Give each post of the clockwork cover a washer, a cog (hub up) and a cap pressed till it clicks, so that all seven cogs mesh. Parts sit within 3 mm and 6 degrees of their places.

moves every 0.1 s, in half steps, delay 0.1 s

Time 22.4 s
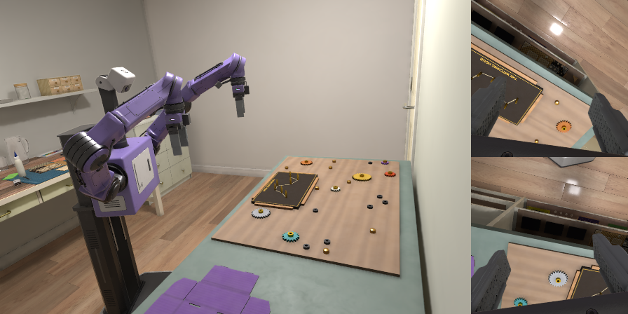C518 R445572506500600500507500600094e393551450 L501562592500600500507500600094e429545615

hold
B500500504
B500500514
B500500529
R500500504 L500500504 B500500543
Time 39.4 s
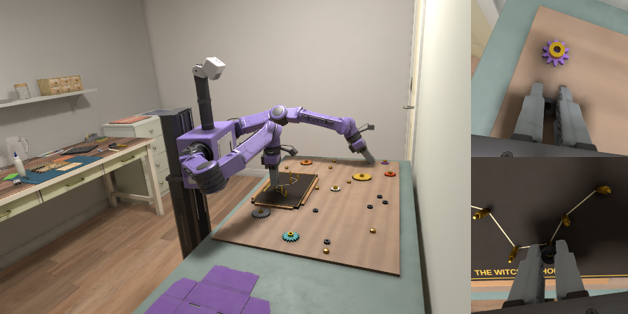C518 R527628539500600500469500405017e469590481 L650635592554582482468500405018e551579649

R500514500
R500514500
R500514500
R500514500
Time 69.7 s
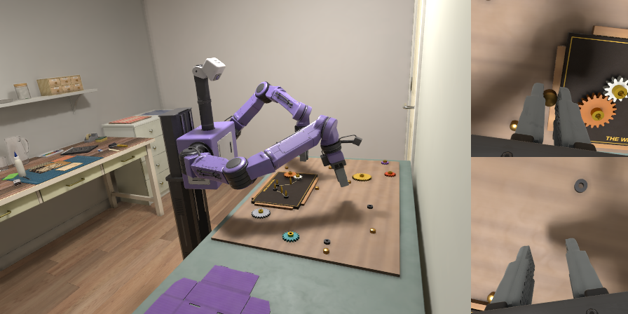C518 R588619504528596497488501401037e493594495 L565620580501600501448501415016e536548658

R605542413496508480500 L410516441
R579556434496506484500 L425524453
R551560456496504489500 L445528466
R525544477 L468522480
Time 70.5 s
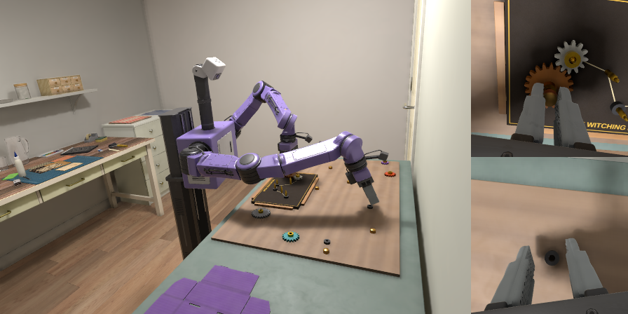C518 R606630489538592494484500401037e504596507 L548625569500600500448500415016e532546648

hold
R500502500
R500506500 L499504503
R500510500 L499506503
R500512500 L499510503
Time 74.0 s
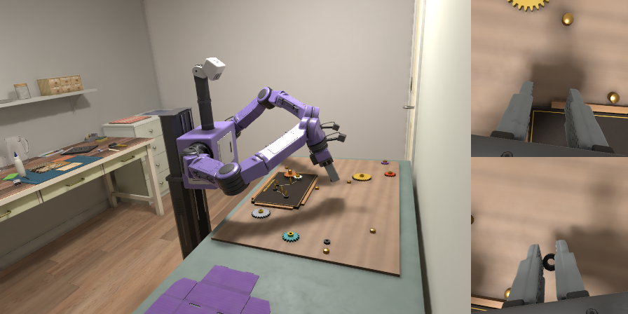C518 R580619517539592493484500401017e486597489 L587619561524596485448500415038e537555643

R398502606 L630502474482500473500
R398504606 L627508473484500472500
R398510606e489484494 L621524473485500474500
R400518600 L609540476486500476500
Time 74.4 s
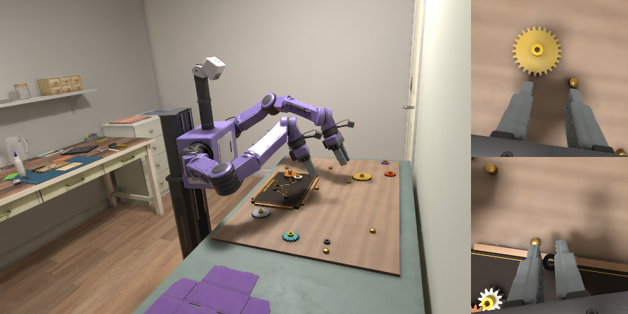C518 R562619536539592493484500401017e480594486 L611620556539589476448500415038e542566637

R418528585 L583552482488500481500
R439534563 L551554488
R466528538 L525540492
R481516518
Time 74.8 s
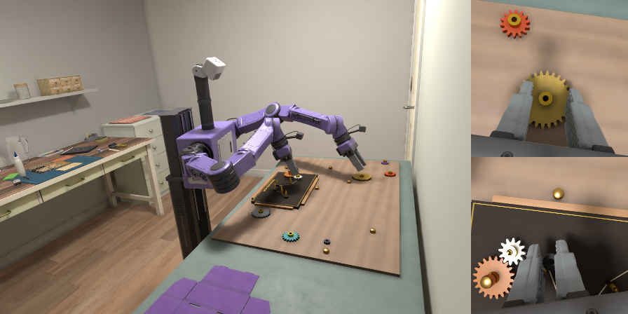C518 R550622548539592493484500401017e480593486 L623627553547584471448500415038e544574633

hold
L502502499499500498500
L500500500
hold
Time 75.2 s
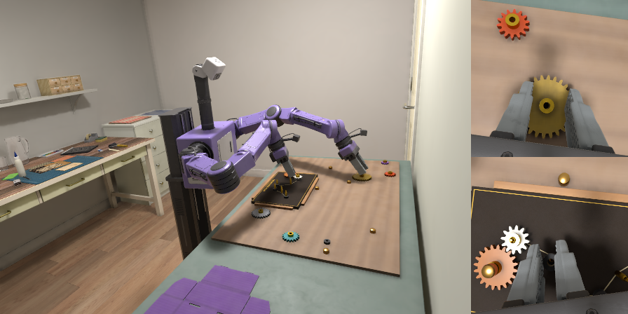C518 R548624550538592494484500401017e480593486 L624630553548583471448500415038e544576633

hold
R500502500 L500502500
R502506499 L500506500
R502510499 L500508500
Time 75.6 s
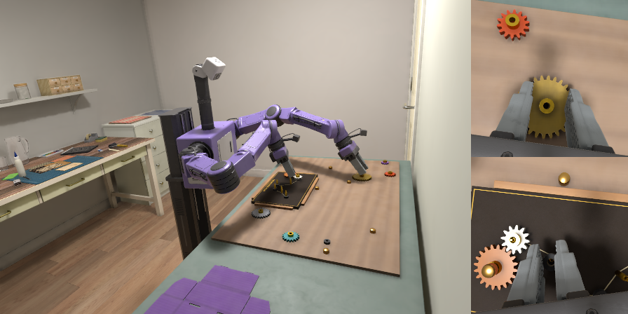C518 R548624550538592494484500401017e480593486 L624630553548583470448500415038e544575633

R500514500 L500510500
R500514500 L500512500
R500514500 L498512501
R500514500 L498512501
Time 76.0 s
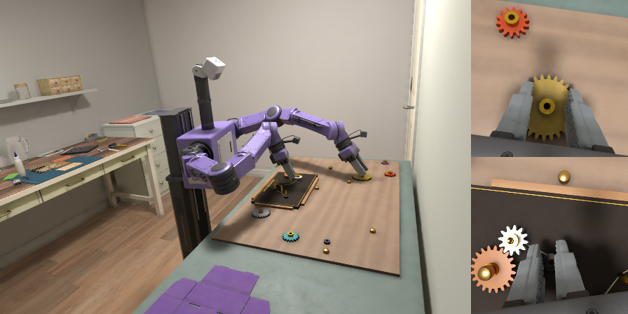C518 R548627550538592494484500401017e480594486 L624631553548583470448500415038e544576633

R500514500 L501510502
R498514501 L501508502500500500462
R500514500e499514498
R500514500e500512500
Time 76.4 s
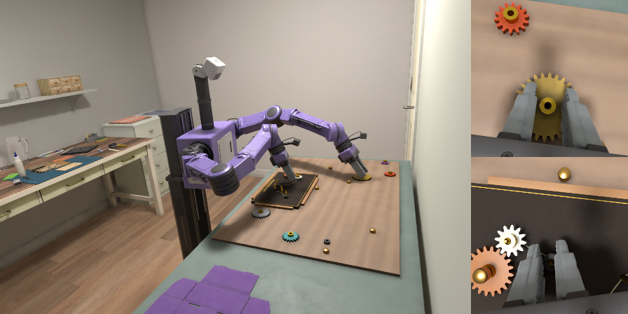C518 R548629550538592494484500401017e480596486 L624633553548583470448500415017e544576633

R500514500e499512498
R500514500e498508501
R500514500e501512502
R500512500e501506502
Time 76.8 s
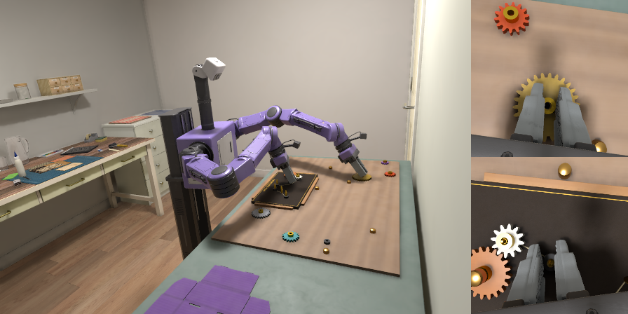C518 R548631550538592494484500401017e480597486 L624633553548583470448500415017e544577633

R500510500e501504502
R500508500500500500510e501502502
Re501502502
hold
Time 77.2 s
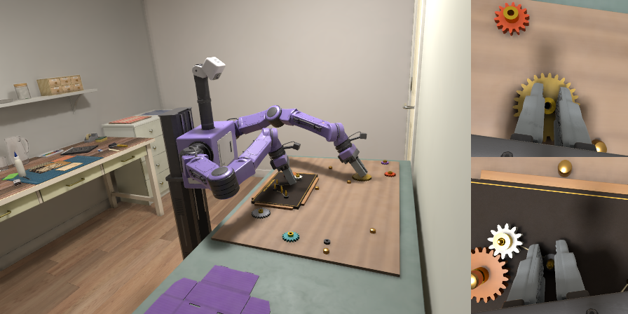C518 R548633550538592494484500401027e480598486 L624633553548583470448500415017e544576633

hold
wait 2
R500466500 L498474501
R502432495 L493446499
R516418465499502498500e492464497 L473420498
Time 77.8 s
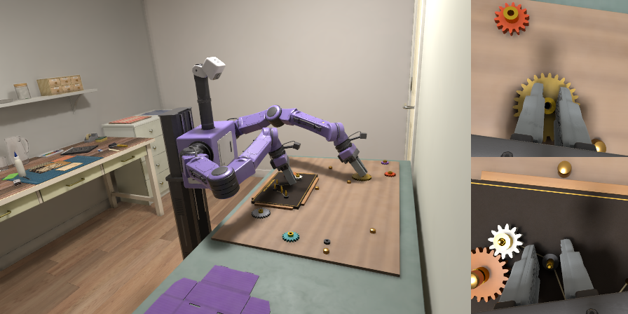C518 R548631550538592494484500401027e480598486 L624632553548583471448500415017e544576633

R532428429499504498511e478482489 L447414497
R546452395499506496500e467504483 L421430497
R556472376500508496500 L403450494500498500500e469414536
R558488367499508496500 L390470495
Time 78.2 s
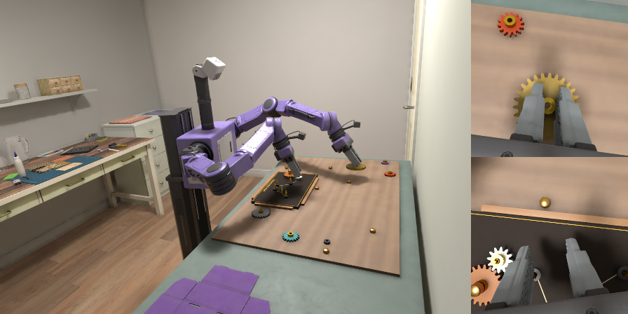C518 R553620539539592493482500402038e477594484 L615619552548582470448500415017e542566636

R562496365499508496500 L382484496
R561498363499508496500 L380494497
R561500363498508494500 L380498497501498502500
R561500363498510494500e497514499 L380502497e462456502
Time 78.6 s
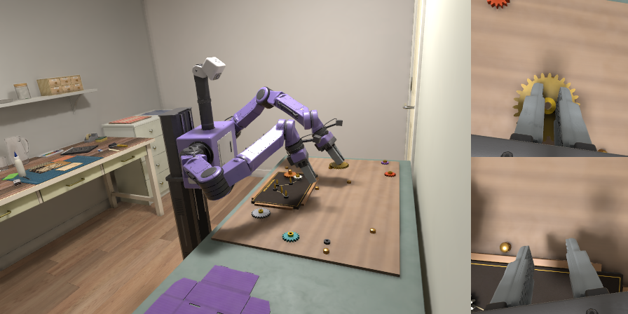C518 R563619517540591491477500403038e473596482 L597616551549582471448500414017e535553641

R561500363498510494500e505514502 L380502497e445448503
R562500365498508494500e518514508 L380502497
R562500365498508494500 L382500496
R561500363498508494500 L380502497501498502500
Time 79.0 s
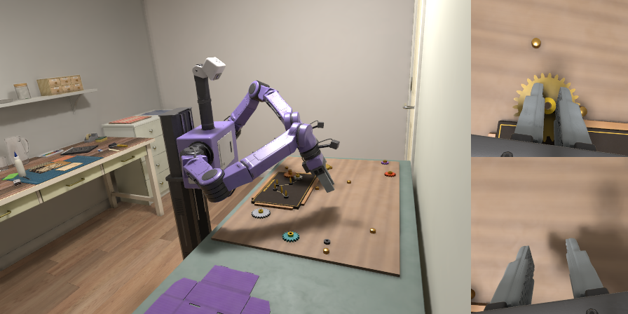C518 R573619494542590488473500404038e473598482 L578616551549582471449500414017e526544642

R562500365498508494500 L382504496
R562502365498508494500 L382512496
R563508367498508494500e562494536 L386518496e458480491
R562522370496508495500e569494543 L406526497e483494494
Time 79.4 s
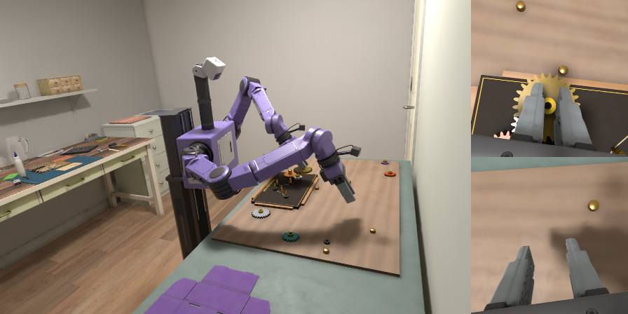C518 R583619472543589486469501405038e479598485 L559617550549582471450500413017e515537640

R557540380496508495500 L435530498e504504494
R543556409 L463524500e509508494
R529562443497504497500 Le507506497
R514546471
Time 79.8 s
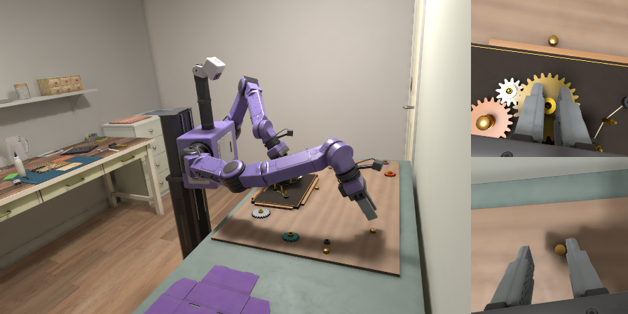C518 R592627453544588484465501406038e492597494 L548621550549583472450500413017e513537639

hold
L500500500
hold
hold
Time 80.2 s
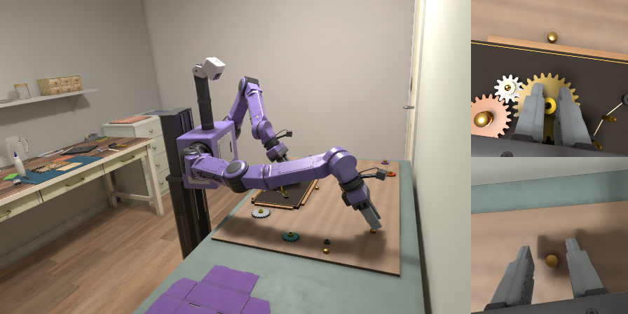C518 R593630452545588483465500406038e493598495 L547621549549583472450500413017e514537639

hold
R501502502 L500502500
R501506502 L500506500
R501510502 L500510500
R498512501 L500512500
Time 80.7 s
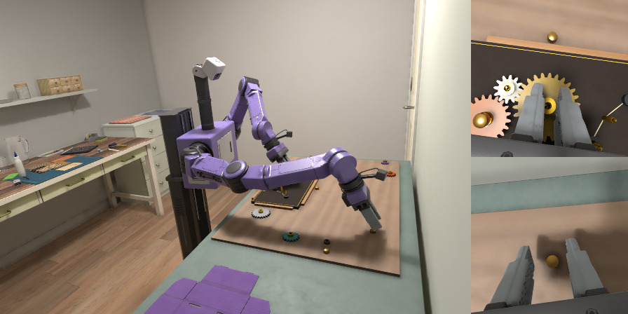C518 R593630452545588483465500406038e493598495 L548622549549583472450500413017e514537639

R498514501 L500512500
R498514501 L498512501
R500514500 L498512501
R500514500 L500512500
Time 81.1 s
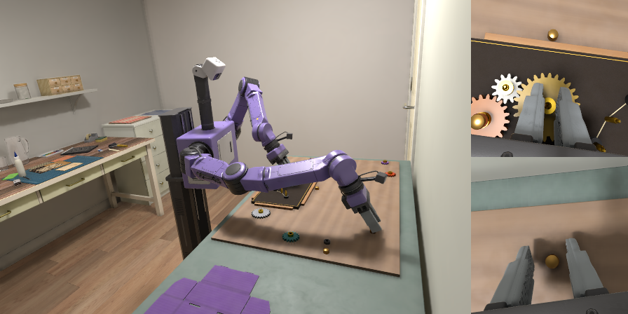C518 R593633452545588483465500406038e492599494 L547624549549583472450500413017e513537638

R500514500 L500512500
R500512500 L500512500500498500500
R500508500500500500462 L500512500
L500512500
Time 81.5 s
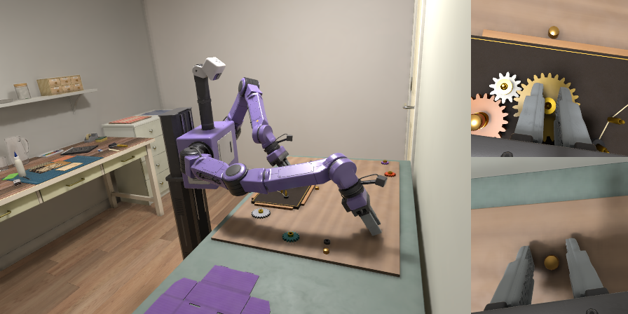C518 R593635452545588483465500406036e492600494 L547626549549583472450500413017e513538637

L500512500
L500510500e513506499
L500508500500500500510e516506502
hold
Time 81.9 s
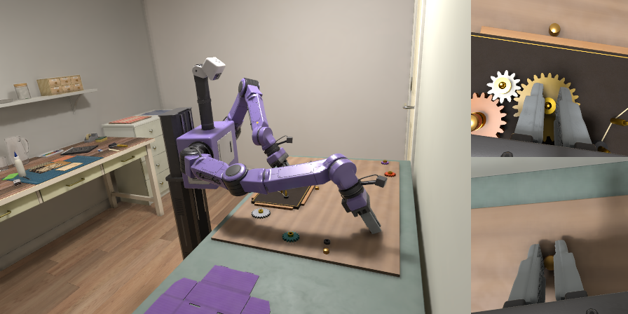C518 R593635452545588483465500406016e492600494 L547628549549583472451500413017e513538636

hold
hold
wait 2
R500468500 L500480500
R500436500 L500462500
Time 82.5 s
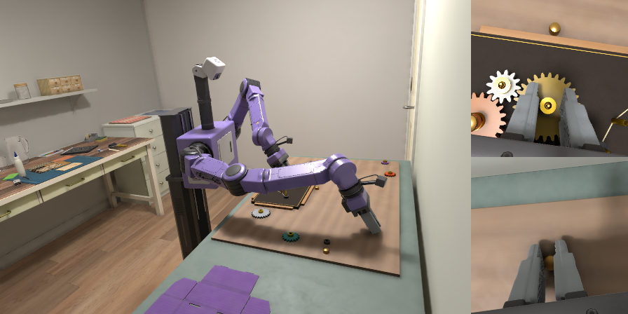C518 R593635452545588483465500406016e492600494 L547628549549583472451500413027e515539636

R501408502 L500446500
R499406503 L499442503
R499430503 L499458503
hold
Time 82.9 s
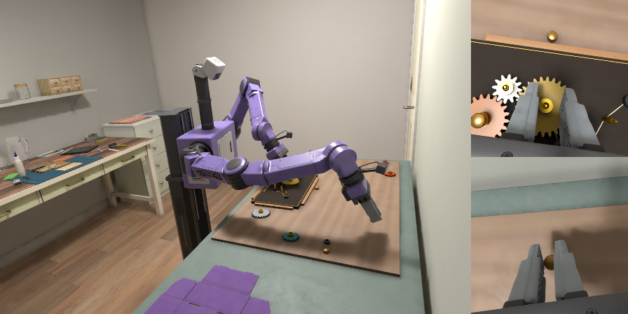C518 R593624452545588483465500406016e494594496 L547621549549583472451500413027e515537639

hold
hold
hold
hold
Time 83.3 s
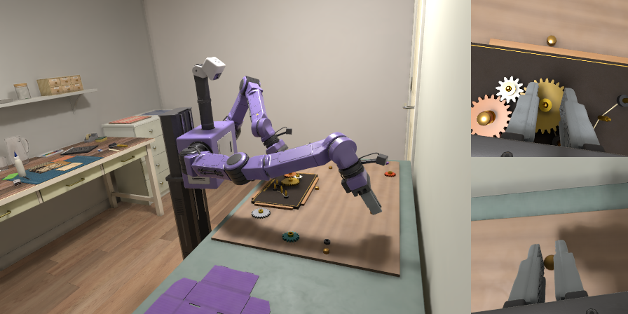C518 R592619452545588483465500407016e495591497 L547619549549583472451500413027e515537640

B500500496
B500500483
R499500498 B500500465
R496500495 L498500496 B500500448
B500500439
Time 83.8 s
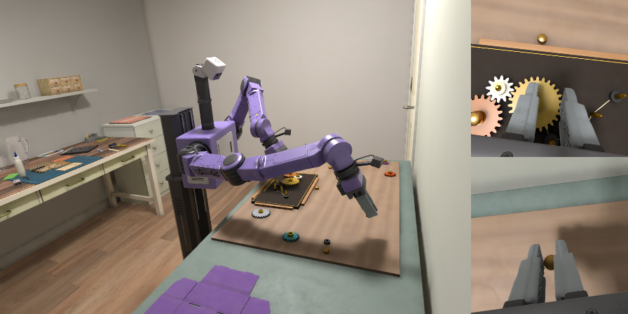C518 R585619445543588480460499408016e489591495 L544619545547583470446500416027e516537637

R494498496 L496500497 B500500436
R497498499500502500500 B500500440
B500500449
R502500503 L501498502 B500500464
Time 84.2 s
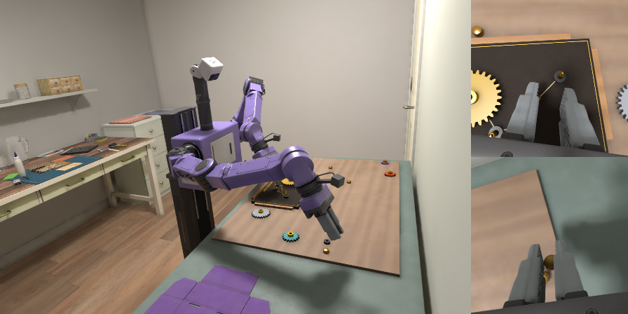C518 R550619422540588473444500417016e466591489 L529619527541583462432500427027e519537624

B500500482
R505500503
R507498505 L505500503
L503500503
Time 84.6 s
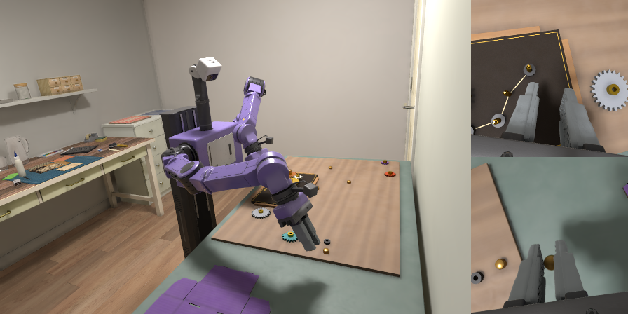C518 R537619416537588470437500422016e457591488 L523619522538583459427500432027e520537619

hold
hold
R505498535 L532500508
R510496569 L567498515499500498511
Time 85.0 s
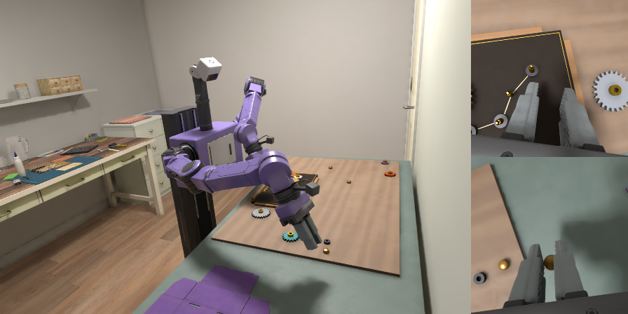C518 R538619416537588470438500422016e458591488 L524619522538583459427500432027e520537619

R513496608 L601498523
R515496629e440524477 L619500529499500498500
R517500644e453520484 L629500532499500498500
R516500647e466514489 L635500532497500497500
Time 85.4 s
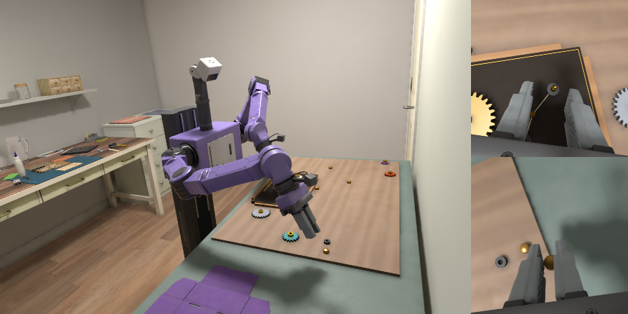C518 R540618430537587469437499422016e448595484 L537618525539582458427500432038e526537623

R518502648e478506495 L636500534
R518500648e490500498 L636500534497500497500
R519500647e498496501 L636500534
R519500647e513496503 L635500532497500497500
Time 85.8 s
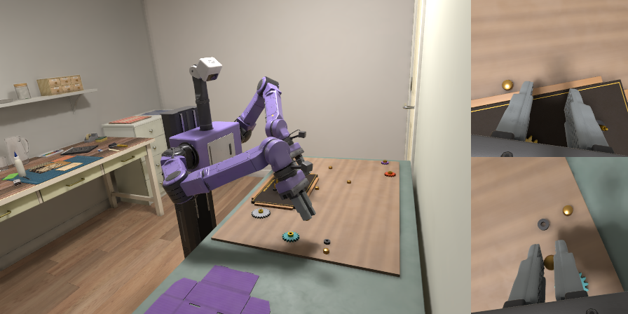C518 R543618453538588469437500422016e444596483 L559618530540581457427500432038e538540631

R519500647 L635500532
R519500647 L636500531497500497500
R519500647 L635500532e553546537
R519500647 L636500534497498497500e551550534
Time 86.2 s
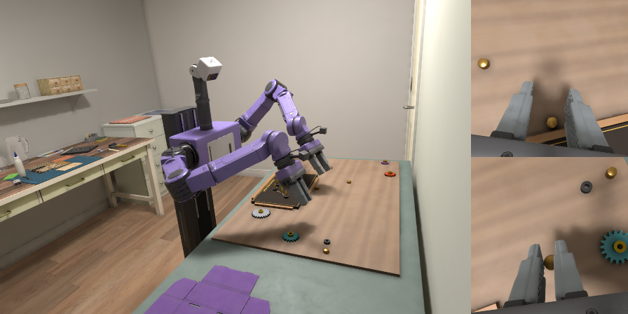C518 R546618477537588470437500422016e446595483 L581618535540580456426500432038e547546638

R518500645 L636500534497498497500
R518500645e556478524 L635498532
R517500644e564476531 L635498532497500497500
R518500645e567478535 L635500532497500497500
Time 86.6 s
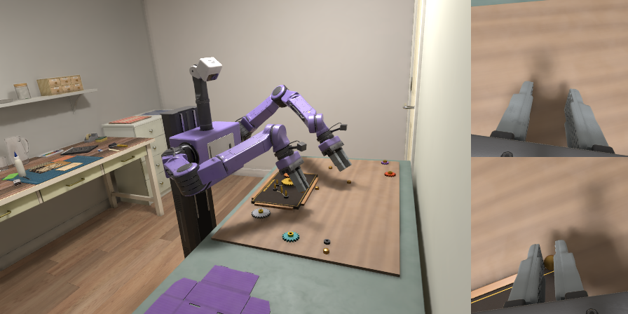C518 R549618501537588470437500422016e454591486 L603618541541579456427500432038e555554643

R518500645e570472541 L636500534497500497500
R518500645500498500500e575470550 L636500534497500497500
R518500645e575468557 L635502532496500495500
R518502645e573466564 L633508531
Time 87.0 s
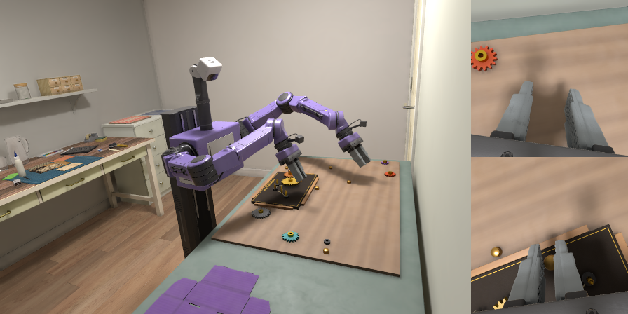C518 R553618527537588470438499422016e468586495 L628618546542578455427500432038e563566643

R518506645e574470571 L629524529
R517514638e569474575 L620540526496500498500
R513524614e557490564 L589556520
R510532582 L557558513
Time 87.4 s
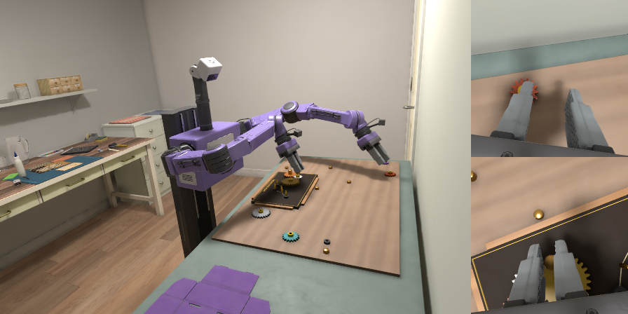C518 R555619548537588470438499422016e478582504 L646621551543578454426500432038e565576637

R505526547 L527544504
hold
hold
hold
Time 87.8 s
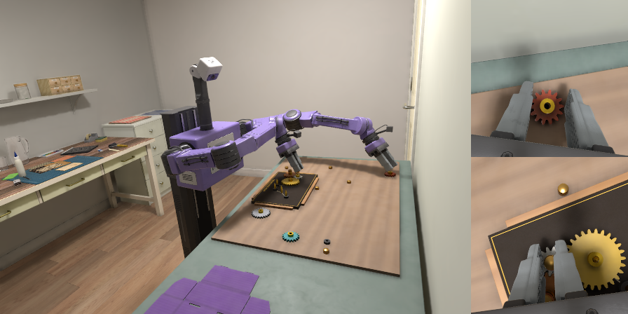C518 R557623558537588470438499422016e483582510 L653629552543577453427499432038e566584633

hold
hold
hold
L499498498
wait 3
R500502500 L500502500
R500504500 L500504500
R500508500 L500508500
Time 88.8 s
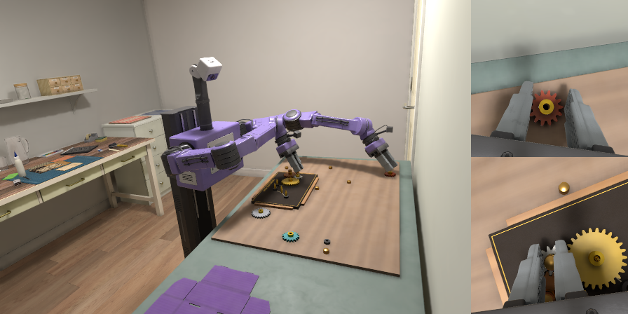C518 R557623558538588470438500421016e483582510 L653629552543577453427500432038e566584633

R500510500 L500510500
R500510500 L498512501
R500508500 L498512501
R500506500 L500512500
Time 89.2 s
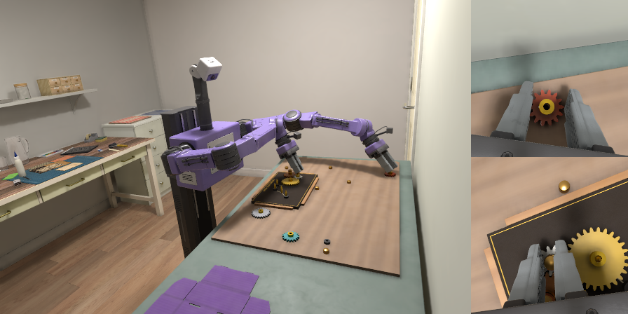C518 R557625558538588470438500421016e483583510 L653631552543577453427500432038e566584633

L499510498
L499508498
hold
hold
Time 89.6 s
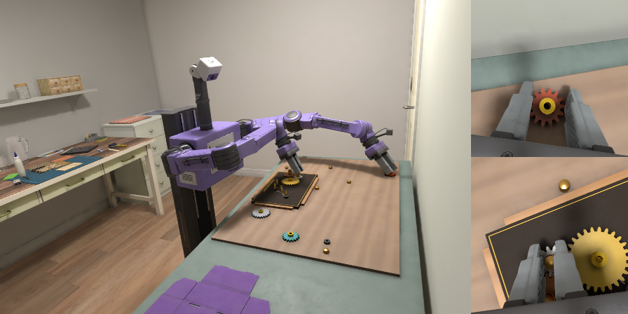C518 R557626558538588470438500421016e483583510 L653632552543577453427500432038e566585633

hold
R500500500502500499511 L500500500500500500462
hold
hold
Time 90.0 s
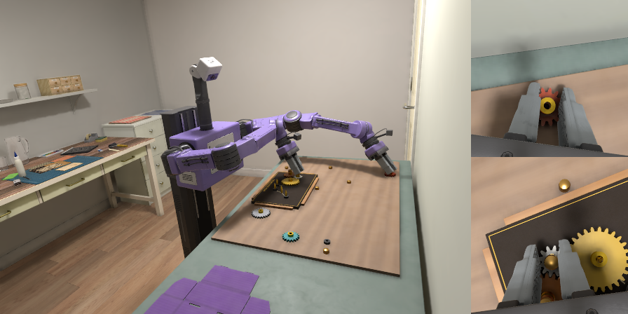C518 R557626558538588470438500421027e483583510 L653633552543577453427500432017e566585633

hold
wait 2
R499478483501500502500 L496466501
R498460460501500502511 L487434500499498498500
R498454424501500502500e467494463 L458410499
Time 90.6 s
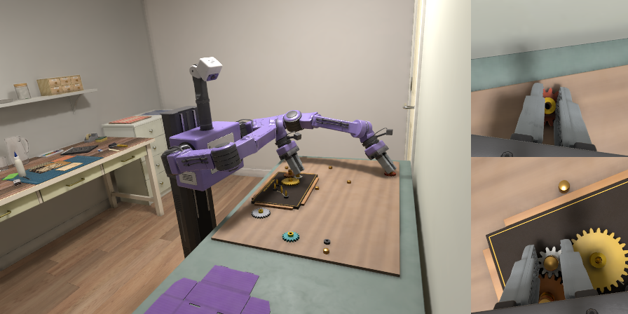C518 R557624557538588471438500421027e483583510 L653631552544577453427500432017e566585633

R496466397503500503500e455510449 L422410496500496500500
R497482376e450526442 L389432497500494500500
R498492368504500505500e445528442 L369458498501494502500
R498498365e447528448 L358482497501494502500
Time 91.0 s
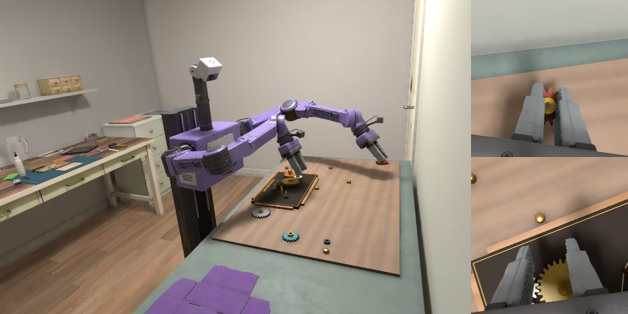C518 R557619541536589472438501421038e476584502 L641617551546576453428500430017e565572641

R497498363501500504500e445528452 L354494498501494502500
R497500363501500504500e447526458 L352500499501492502500
R497500363503500503500e454526465 L352502499501492502500e455430521
R498500365503500503500e459524472 L353502496501492502500e452434511
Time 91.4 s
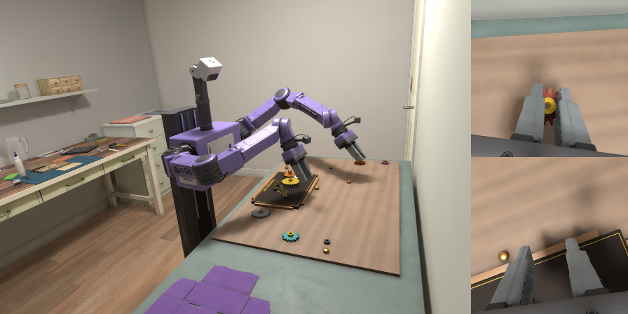C518 R556619519534590473438500421038e468588494 L618616551547576455431500428017e559558650

R498502365503500503500e465522477 L354504498501494502500
R498502365503500503500e472518482 L353504496501494502500
R497500363503500503500e475512485 L353502496501494502500
R497500363503500503500e484512490 L353502496501492502500
